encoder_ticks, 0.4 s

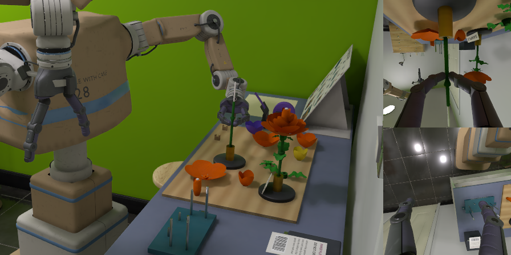R joints 164 38 -142 108 -79 49 49, 332 -363 280, 0 0 -100, 0 100 0, 126, tips 0 -74 146, 0 74 147. L joints -66 115 10 102 48 37 -8, 406 268 140, 38 -91 -15, 92 39 -1, 2, tips 0 10 146, 0 -9 146. Torso joints 432. Base. Camera 963 -981 651, -45 81 -36, 87 50 4
3917,2475,428,3274,1150,2601,2607,126,0,-74,146,0,74,147,1297,3353,2162,3208,2598,2472,1953,2,0,10,146,0,-9,146,432,0,0,2048

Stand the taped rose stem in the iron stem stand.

3904,2487,458,3269,1119,2592,2598,126,0,-74,146,0,74,147,1315,3352,2150,3215,2598,2472,1955,0,0,1,142,0,2,141,428,0,0,2048
